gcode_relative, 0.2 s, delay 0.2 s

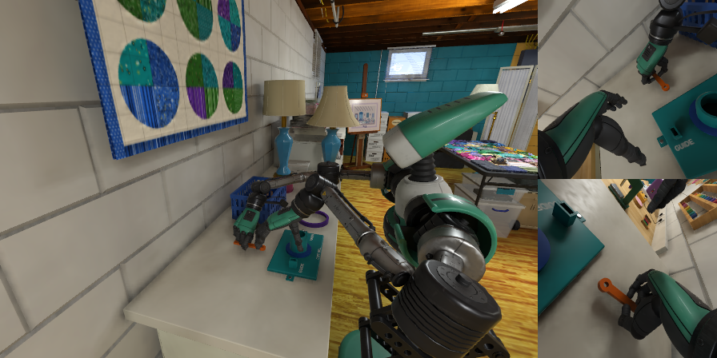R 604 102 18, 19 0 -98, 0 100 0, 4, tips 18 33 106, 18 61 107, 7 44 65, -10 42 58, -22 41 53. L 450 214 131, 1 0 -100, -100 -2 -1, 96, tips 15 11 123, 21 -105 124, 4 -105 125, -13 -106 122, -28 -103 103. Base. Camera 303 800 548, 28 -90 -34, -96 -29 -1

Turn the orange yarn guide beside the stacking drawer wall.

T1 G91 G1 X0.0 Y0.4 Z-5.1 A0.0 B0.0 C0.0 S0.6
